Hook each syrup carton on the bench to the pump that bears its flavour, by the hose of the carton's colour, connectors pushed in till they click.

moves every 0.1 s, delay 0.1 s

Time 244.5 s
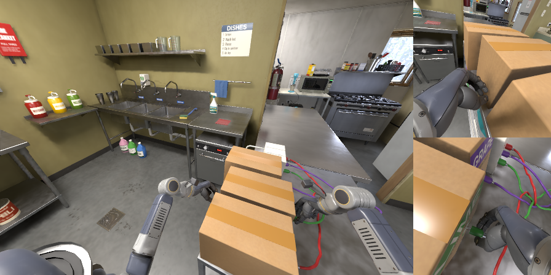C529 R593643336458589483538534586018t515527625i524561626m506559626r490540566l479539559e606614247 L511641354565571472460500408003t515462624i524444625m506444625r490460566l478461559e446638277

Rt502524492i498484495m499490494r500500497l501500497
Rt502528490i497483494m499488494
Rt503529488i496482493m499487493r500500497l501501497
Rt503532486i495480492m500487493r500500497
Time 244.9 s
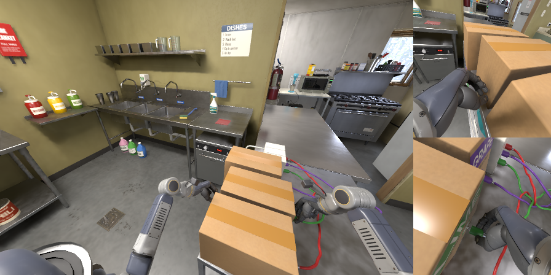C529 R593643336458589483538534586013t515530624i524560626m505558624r490540563l479540556e606614247 L511641354564571472460500408003t515462624i524444625m506444625r490460566l478461559e446638278

Rt504537482i496477490m500484491l500500498
R498500498t506544475i496472486m499479488r500500497l500500498 L500499499
R496500497t506546473i498471485m498478487l500500498 L501499498
R494500497r500501497l500501498 L503500498
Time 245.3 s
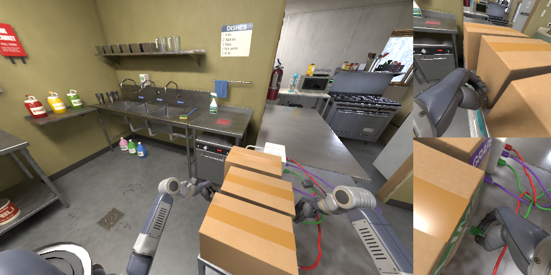C529 R593643336458589484538534586012t516532624i522559626m506558624r490540559l479540553e606614247 L511641354564571472460500408003t515462624i524444625m506444625r490460566l478461559e446638277

R491500497l500501498 L504500498
R488499497500499501500r500501498 L505500496
R486499498r500501499l500501499 L507500495i501497501
R484499500t504544474r500501499 L508500494i501496502
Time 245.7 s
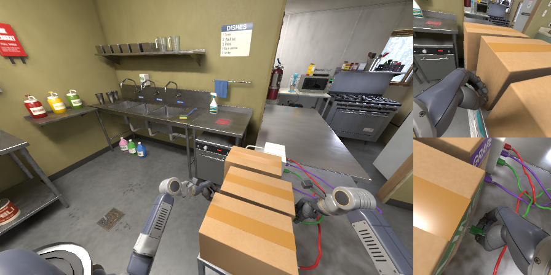C529 R592643335458589484539534585011t516532623i523560626m505557624r490541557l478541552e605615246 L512641355565571473461500408001t515462624i522449623m506444625r490460566l478461559e446638277

R483499501t506545473i495471486r500501499e500498504 L508500493i502494503
R482500500 L508500493i503492504
R484502498 Li503489504
R485501497r499501499 Li504488504
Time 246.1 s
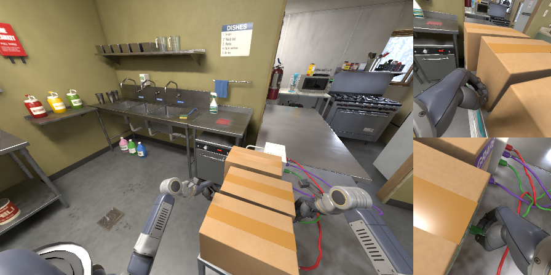C529 R590643335458590484540533585011t516533623i523560626m505558624r490542556l478542551e606614246 L512641355565571473461500408000t515463625i522451623m506444625r490460566l478461559e447638277

R485500497 Li504486505
R487499499 Li504484505
R488499500 L507500493i505482505
R489500501 Li505481505
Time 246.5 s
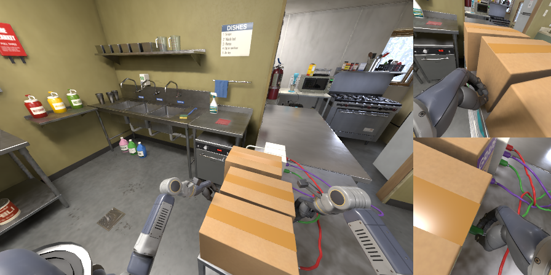C529 R589642336458589484540534585011t516533623i523560626m505558624r489543556l478542551e606614247 L512641355565571473461500408000t515463625i522451623m506444625r490460566l478461559e446638277

R490501501 L506500494i505480506
R495501501 L502500495i506479506
R499502501 L497500497500501499500i506478506
R499502501 L498500499i506479504
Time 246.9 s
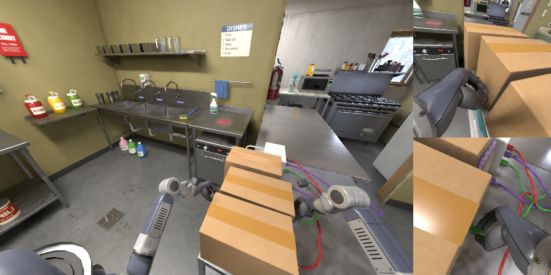C529 R590643336458589484538534586011t517532623i524560626m505557624r489543556l478542551e606614248 L511641355565571472460500408005t515463625i525442627m506444625r490460566l478461559e447638278

Li504485502
R498501500 Li502491501
Li501495501
Rt505546473i495472487m500478487 L502500498t500502500i501494500m500497500
R498500499t503537483i496479491m500485492r500499502l500499501 L499500500i500496500
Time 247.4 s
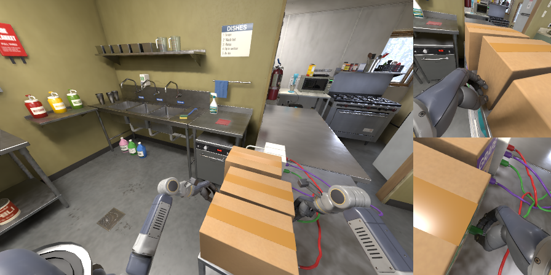C529 R590643337457589484538534586011t518532623i524560626m505556624r489543556l478542551e606614248 L510641355565571472461500408008t515463624i526435628m506444625r490460566l478461559e447638278

R499500499t499512496i499495497m501500498r501498506l501499503 L495500503t500502500i500497499m500498500
Rt498495501i501507499m502511501l501498507 L489500507i499502499
Rt498492500i502509499m501513501l501498506 L486499510i498508498
R500499499t497492500i501508499m501512501r500500502 L487499513i498509499
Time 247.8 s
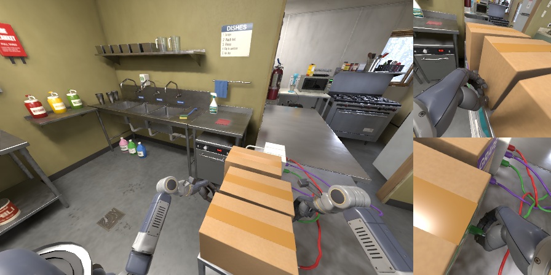C529 R589643337457589483537534586019t517530624i523564625m506563624r490541561l479540556e606614248 L507641357565571472460500408012t515465624i525433627m506441625r490460566l478461559e445638280

R501498499t498495500i500504500m500504501r500500502l500500502 L490499515i499507499
R503494500t499499500 L494499516
R504489501i500499500r500500502l500500501 L498499517
R507482502i500499500r500500502 L501500516
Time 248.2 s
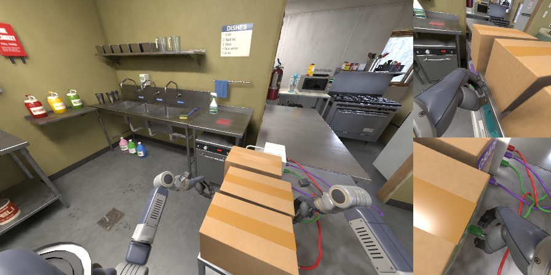C529 R590641337457589483538534586031t515524624i524570625m506570626r490541564l478539559e606613248 L503641364565571472460500408008t515465624i524441626m506441625r490460566l478461559e444635286

R512478503 L502500514
R522479506r500500502 L501499510
R528483508 L500499507
R520490505
